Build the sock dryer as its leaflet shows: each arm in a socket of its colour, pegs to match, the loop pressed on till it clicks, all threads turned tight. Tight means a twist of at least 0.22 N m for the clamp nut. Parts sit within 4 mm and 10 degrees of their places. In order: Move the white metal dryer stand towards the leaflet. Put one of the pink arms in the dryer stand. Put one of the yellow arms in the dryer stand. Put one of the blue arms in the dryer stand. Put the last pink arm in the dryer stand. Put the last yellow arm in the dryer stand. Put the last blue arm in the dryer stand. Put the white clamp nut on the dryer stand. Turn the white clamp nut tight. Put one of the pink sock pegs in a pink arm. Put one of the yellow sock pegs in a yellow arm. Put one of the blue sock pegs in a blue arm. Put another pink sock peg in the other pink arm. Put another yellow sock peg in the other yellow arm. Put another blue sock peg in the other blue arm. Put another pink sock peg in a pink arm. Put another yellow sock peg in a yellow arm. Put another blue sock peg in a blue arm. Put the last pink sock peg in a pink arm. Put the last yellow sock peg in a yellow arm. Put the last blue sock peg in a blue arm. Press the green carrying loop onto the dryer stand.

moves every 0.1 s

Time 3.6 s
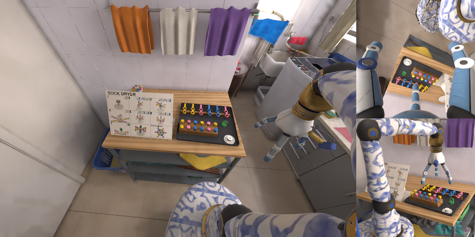C548 R590603313500600500401500516142t500418647i571541647m429541647e547533244

hold
R500497500
R500490500e500491500
R500482500e500482500
R500477500e500477500
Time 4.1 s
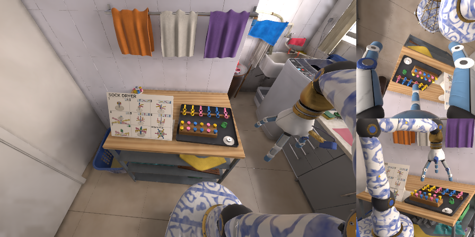C548 R590602313500600500401500516142t500418647i571541647m429541647e547534244

R500475500e500478500
R500477500e500478500
R500483500e500478501
R500492500e500486501
R500498500
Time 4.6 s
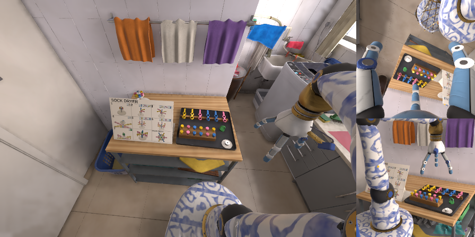C548 R589604313500600499401500516142t500418647i571541647m429541647e547533244

hold
hold
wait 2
B502503500
B505510501
B508518502
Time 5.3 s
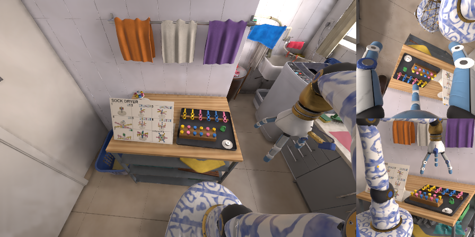C548 R589603314500600500401500516142t500418647i571541647m429541647e547533244

B512525502
B515532503
B519539504
B522545504
B524550505
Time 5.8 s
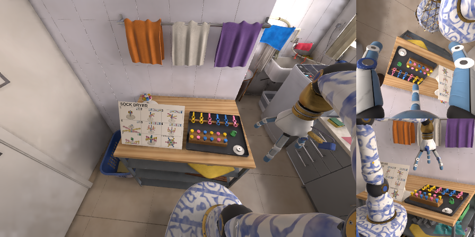C548 R590603313500600500401500516142t500418647i571541647m429541647e547533244

B526555506
B528559506
B530563506
B531564506
B532566506
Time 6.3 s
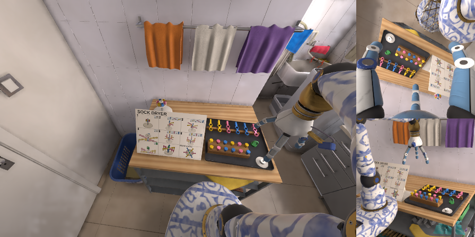C548 R590603313500600500401500516142t500418647i571541647m429541647e547533244

B532566506
B531565506
B530563506
B529560506
B528557505
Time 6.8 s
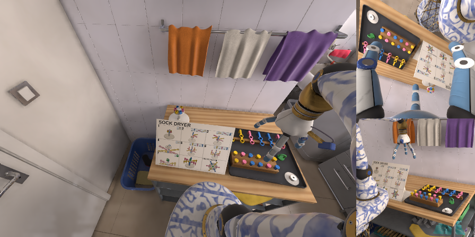C548 R590603313500600500401500516142t500418647i571541647m429541647e547533244

B525553505
B523548505
B520542504
B517535503
B514528503
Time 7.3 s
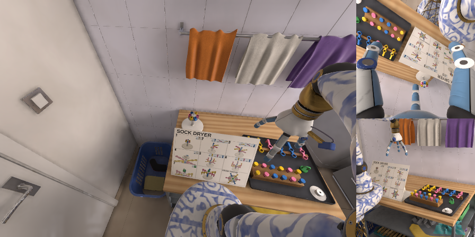C549 R590603313500600499401500516142t500418647i571541647m429541647e547533243

B510521502
B506514501
hold
hold
hold
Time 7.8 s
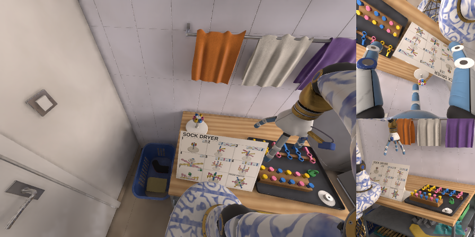C548 R589603313500600500401500516142t500418647i571541647m429541647e547533244

hold
hold
hold
R496503507t500503500i498499500m502499500
R491508517t500508500i493496500m507496500
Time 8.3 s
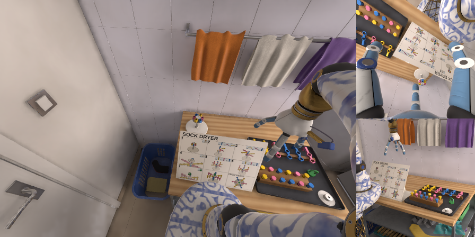C548 R589604315500600500401500516142t500419647i570541647m430541647e547533245

R483515532t500512500i490494500m510494500
R477521544t500510500i491495500m509495500
R472525551t500508500i491495500m509495500
R470526554t500506500i491495500m509495500
R470526555t500505500i491495500m509495500
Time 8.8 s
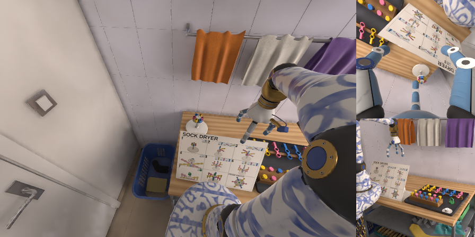C548 R577614336501600499401501516114t500434647i556532647m444532647e548533263

R470527555t500506500i497498500m503498500
R470528555i501500500m499500500
R470527555i491495500m509495500
R470527555t500498500i499499500m501499500
R470528555t500502499i499500499m501500499
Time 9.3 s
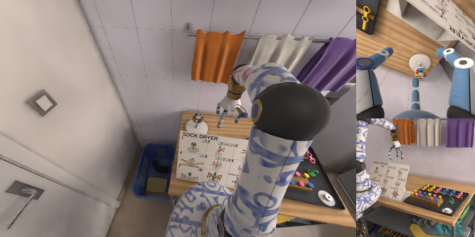C548 R561629365501600498401501516098t500439647i548528647m452528647e546540290

R470529554502499501500t500510499i491495499m509495499
R471529554t500503500i501501500m499501500
R471529554
R471530553
R475529547
